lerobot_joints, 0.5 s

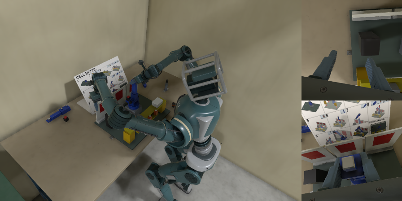R joints 128 8 -96 99 -98 84 92, 477 44 290, 71 0 -71, -1 -100 0, 35. L joints 130 43 -125 80 -61 91 13, 510 300 218, 0 0 -100, -27 -96 0, 58. Torso joints 291. Base. Camera -174 847 1029, 40 -64 -65, -80 -59 9
{"right_j1.pos": 127.5, "right_j2.pos": 8.2, "right_j3.pos": -96.3, "right_j4.pos": 98.7, "right_j5.pos": -98.4, "right_j6.pos": 84.1, "right_j7.pos": 91.7, "right_grip.pos": 32, "left_j1.pos": 130.4, "left_j2.pos": 42.9, "left_j3.pos": -124.5, "left_j4.pos": 80.3, "left_j5.pos": -61.4, "left_j6.pos": 91.0, "left_j7.pos": 12.8, "left_grip.pos": 53, "t1.pos": 291.3, "forward.pos": 0.0, "left.pos": 0.0, "turn_left.pos": 0.0}

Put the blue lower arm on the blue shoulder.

{"right_j1.pos": 127.6, "right_j2.pos": 8.1, "right_j3.pos": -96.3, "right_j4.pos": 98.7, "right_j5.pos": -98.3, "right_j6.pos": 84.1, "right_j7.pos": 91.6, "right_grip.pos": 50, "left_j1.pos": 130.9, "left_j2.pos": 44.6, "left_j3.pos": -124.8, "left_j4.pos": 81.0, "left_j5.pos": -62.0, "left_j6.pos": 91.2, "left_j7.pos": 12.1, "left_grip.pos": 58, "t1.pos": 291.2, "forward.pos": 0.0, "left.pos": 0.2, "turn_left.pos": 0.0}
